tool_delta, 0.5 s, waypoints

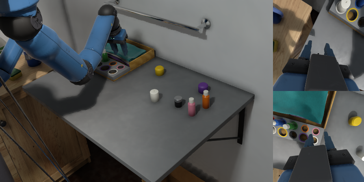R -160 728 1390, 10 96 27, 93 1 -37, 38. L -513 754 1425, 18 93 33, 88 0 -48, 46. Base. Camera 846, -7 57 82, 99 12 0

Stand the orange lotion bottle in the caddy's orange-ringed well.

R433672479490499535503 L500500500 B500500500
